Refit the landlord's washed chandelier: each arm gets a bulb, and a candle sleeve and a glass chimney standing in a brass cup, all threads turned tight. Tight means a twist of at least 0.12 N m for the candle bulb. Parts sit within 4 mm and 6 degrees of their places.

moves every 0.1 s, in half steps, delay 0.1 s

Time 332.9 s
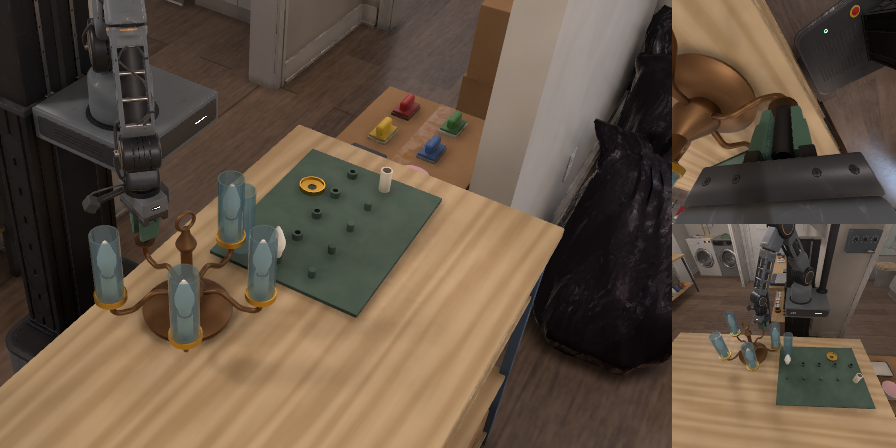C540 R431791578500600500440500580020e420668617

R550498491498520499500
R539498486498512499500
R526498483498506499500
R519498482498504499500
R517498480
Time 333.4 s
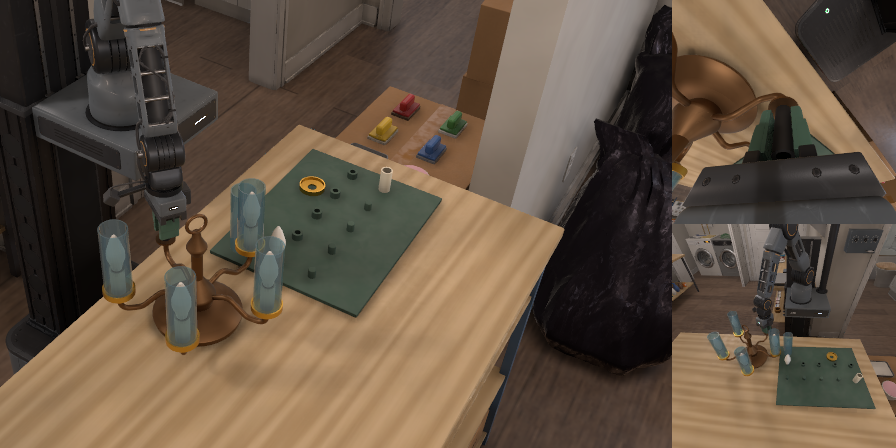C540 R440791579500600501454500589020e424668618

hold
hold
R520498480497502500500
R527498481497504500500
R537498482498510499500
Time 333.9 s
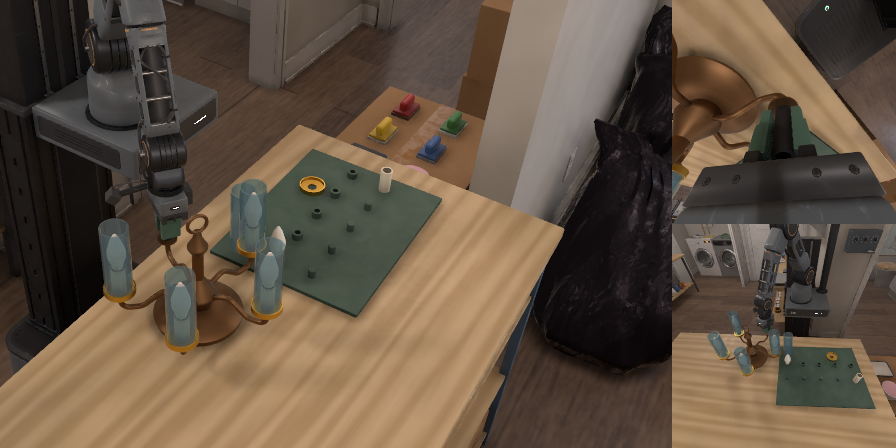C540 R442791580500600500456500590020e425668618

R546498481498514499500
R553498480498516499500
R557498475497518500500
R556500469497516500500
R556500461497516497500
